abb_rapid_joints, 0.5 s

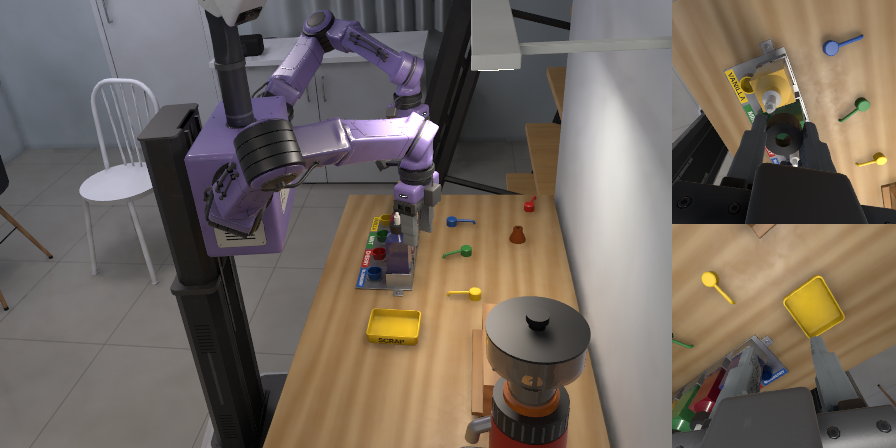R joints 153 43 37 120 -28 -85 108, 419 -200 231, 0 0 -100, -56 -83 0, 50. L joints 142 50 50 119 -32 -94 135, 425 196 234, 1 0 -100, 78 -62 1, 33. Torso joints 704. Base. Camera 370 -1279 905, -9 86 -51, 99 5 -10
T_ROB_R: MoveAbsJ [153.2,43.0,37.0,119.7,-28.2,-84.8,108.2], vmax, fine, tool0;
T_ROB_R: g_MoveTo 50.2;
T_ROB_L: MoveAbsJ [142.3,49.6,50.0,118.7,-32.5,-94.5,134.6], vmax, fine, tool0;
T_ROB_L: g_MoveTo 33.0;
Set_torso [704.3];
Set_base [0.0,0.0,0.0];

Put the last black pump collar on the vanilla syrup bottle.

T_ROB_R: MoveAbsJ [153.2,43.0,37.0,119.8,-28.4,-84.7,108.3], vmax, fine, tool0;
T_ROB_L: MoveAbsJ [146.7,51.5,47.0,121.1,-30.8,-95.5,144.6], vmax, fine, tool0;
T_ROB_L: g_MoveTo 23.0;
Set_base [0.2,0.0,0.0];
